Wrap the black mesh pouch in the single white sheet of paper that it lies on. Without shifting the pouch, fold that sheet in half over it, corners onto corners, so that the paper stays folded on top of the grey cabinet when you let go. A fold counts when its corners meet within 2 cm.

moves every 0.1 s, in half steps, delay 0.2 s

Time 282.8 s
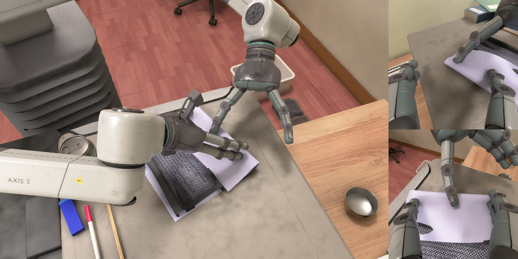C552 R498625344554567552570499429126t500425646i512574647m488574646e373577315 L518623341483553417404508526126t500575645i512426647m488426647e495601478

L499500503
R496494500499502498500 L505486506
R493490499496504497500 L515476512
R490490498495504496500 L531480525
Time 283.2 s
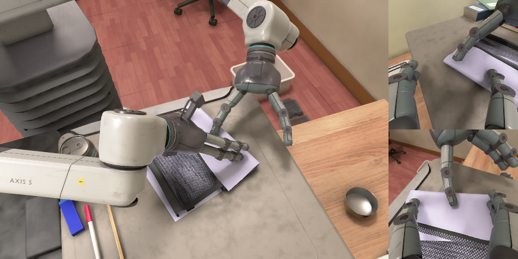C552 R499625344553567552570501429126t500425646i512574647m488574646e373578315 L518624342482553417404508526126t500575645i512426647m488426647e494601478

R490490498495504496500 L541492533
R489488497495504496500 L536516531
R490488498 L522534520
R490490498499502498500 L504536507
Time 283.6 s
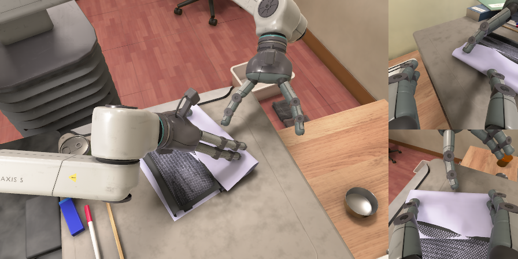C552 R497623344556567549568496427126t500425646i512574647m488574646e371577313 L525622347482553417404508526126t500575645i512426647m488426647e495599480

R493492499499502498500 L489526497
R491490500497502499500 L478514489
R490490498497502499500 L476504488
R492490497 L478496489
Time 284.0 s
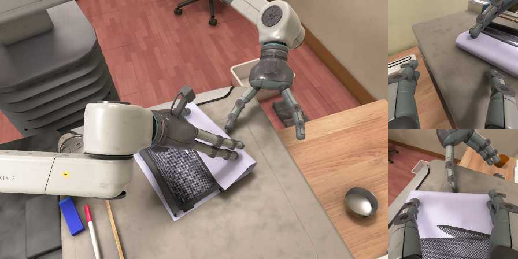C552 R496622343558567547566495425126t500425646i512574647m488574646e368576311 L526629348482553417404508526126t500575645i512426647m488426647e492602480

R492492497500502500500 L484494490
L490496494
L495496498
hold
